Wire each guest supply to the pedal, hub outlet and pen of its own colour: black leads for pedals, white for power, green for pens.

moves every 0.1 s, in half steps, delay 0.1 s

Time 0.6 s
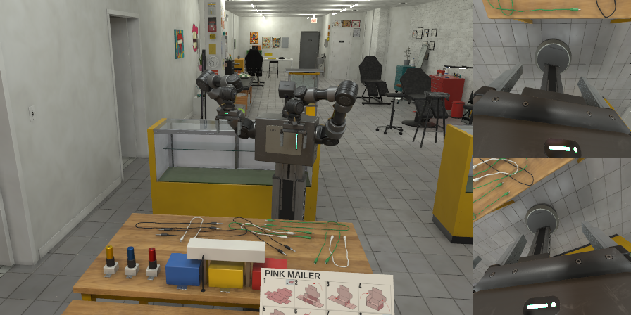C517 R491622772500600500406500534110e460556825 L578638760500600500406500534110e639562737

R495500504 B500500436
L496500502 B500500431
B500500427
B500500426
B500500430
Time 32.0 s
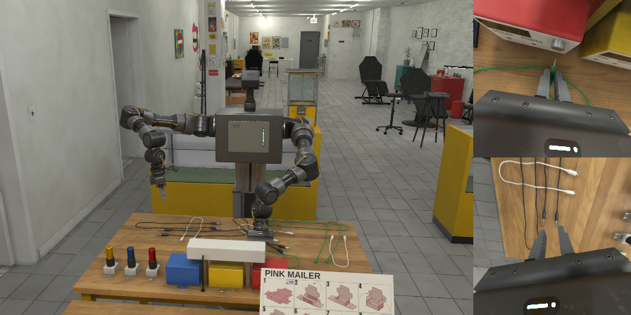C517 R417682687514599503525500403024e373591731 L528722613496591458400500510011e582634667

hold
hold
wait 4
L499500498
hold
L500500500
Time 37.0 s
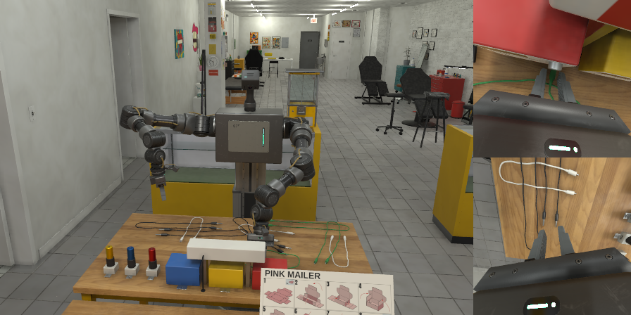C517 R417682687514599503525500403024e373591731 L528723606496591458400500510023e578634667

L501494506
L501486513
L503476521
L506466528500502500500
L516454535503508501500e549464491
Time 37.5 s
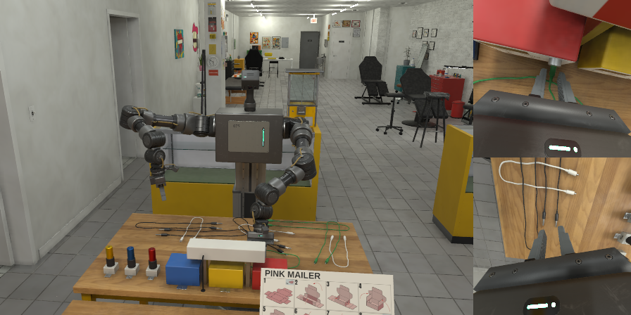C517 R417682687514599503525500403024e373591731 L528720609496591458401500510023e582632666

L524446539504516500500
L536440541504526498500
L546436543505532498500
L554434541505538498500
L557434542508540499500
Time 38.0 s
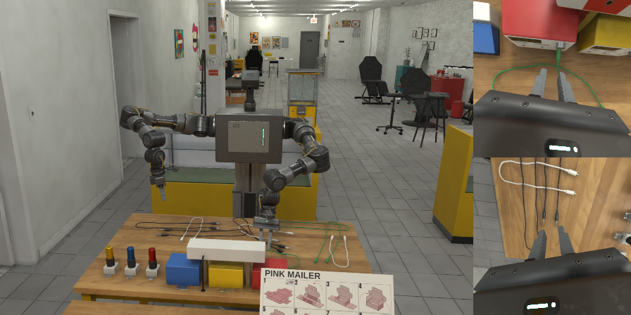C517 R417682687514599503525500403024e373591731 L536705619489592462404500529023e601621665

L558434542507542497500e591442516
L558432542507542497500
L559432543507542497500
L557434544507542497500
L559434543506542495500
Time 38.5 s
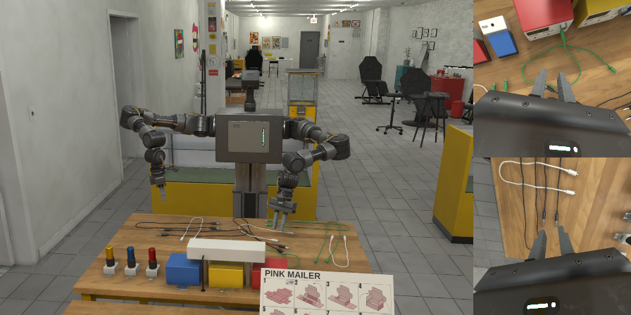C517 R417682687514599503525500403024e373591731 L549690628480594471418500557023e618610669

L559434543506542495500
L558438542505542496500
L558444542505542496500
L561460543504542494500
L561476543504542494500
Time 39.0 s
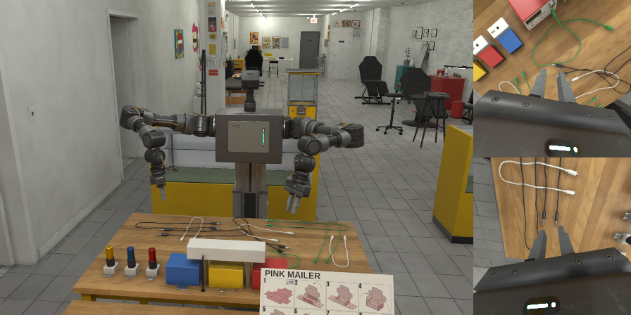C517 R417682687514599503525500403024e373591731 L565673640475595484446500584023e637599680

L561494543504542494500e544484535
L560508541504540494500
L561516543503540492500
L561520543503540492500
L561520543501542493500
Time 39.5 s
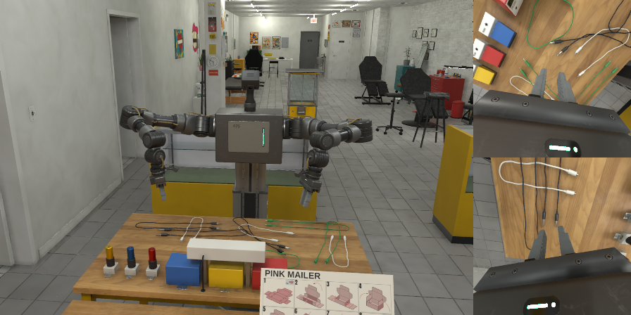C517 R417682687514599503525500403024e373591731 L580674650477597495479500598023e648598688

L561520543501542493500e532492532
L560518541501540493500e533486533
L560516541499540494500e531492534
L562518540499542494500
L562518540499540494500
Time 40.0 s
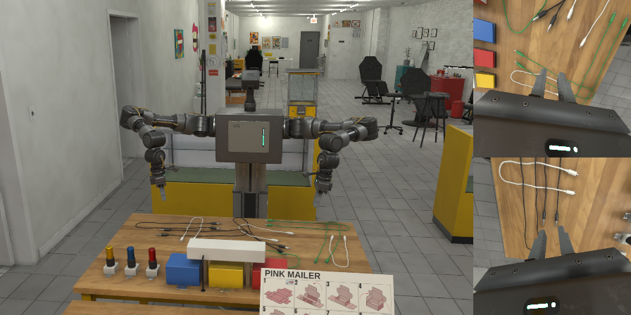C517 R417682687514599503525500403024e373591731 L596679661482598502515500599023e656597697

L556518536499536494500e525498530
L547516531499532494500e518488525
L532510523498524496500
L522506514499514498500
L511502506
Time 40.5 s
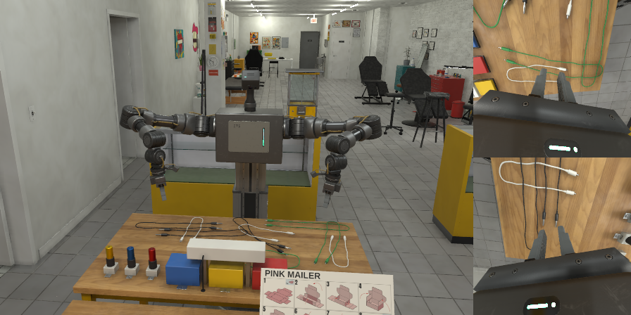C517 R417682687514599503525500403024e373591731 L607682668487599505540500592023e660596702

hold
hold
L498500501500502500500
hold
hold
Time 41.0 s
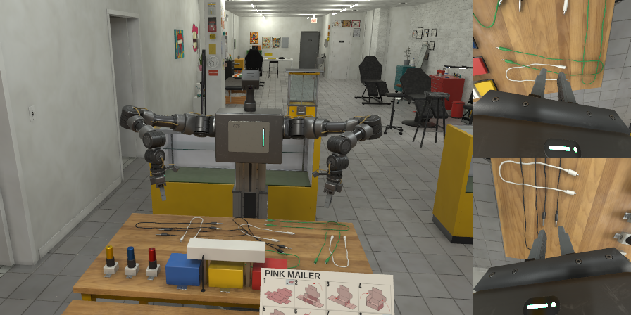C517 R417682687514599503525500403024e373591731 L609682669487599506543500590023e661597703

B500500504
B500500516
B500500534
R504498498 L505500502500498500500 B500500550
B500500560
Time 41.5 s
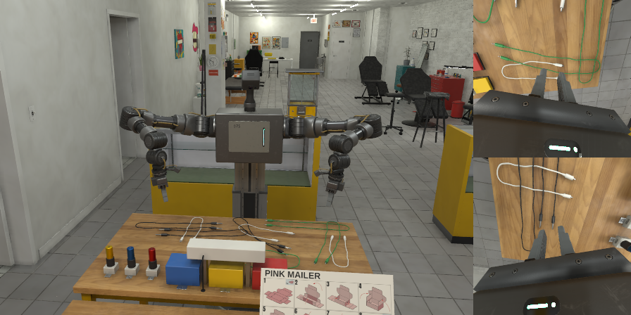C517 R423682680514599504532499405024e378591718 L615682675487599505537500593023e668597716

B500500566
L503500501 B500500566
R500500500 B500500561
B500500550
R498500501 B500500536
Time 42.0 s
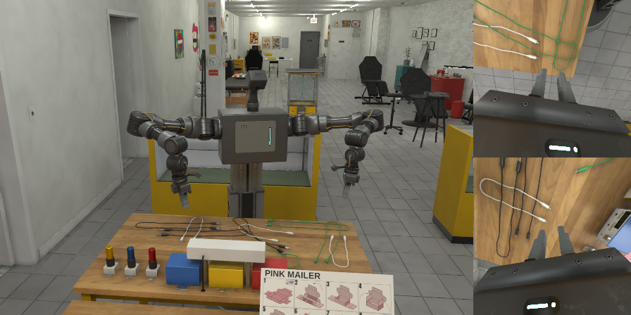C517 R450682660512599507553500415024e397591686 L639683700486599502514500599023e679597751

B500500519
R496502500 L497498497
R494502501
hold
L498500501
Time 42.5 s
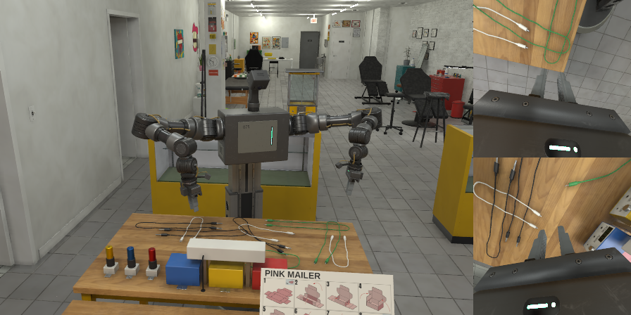C517 R456682656512599508557500418024e400591682 L643682706486599501509500600023e680597756

hold
hold
hold
hold
hold
